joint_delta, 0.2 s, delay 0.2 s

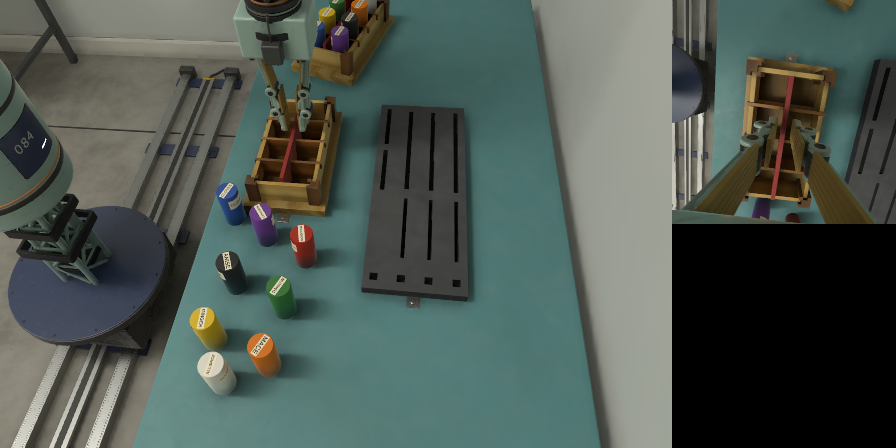R joints -3 40 113 0 27 92, 740 40 82, 1 0 -100, 100 1 1, 23. Torso joints 155. Camera 968 -684 775, -13 56 -82, 99 14 -5

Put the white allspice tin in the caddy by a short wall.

R537472495498536548536
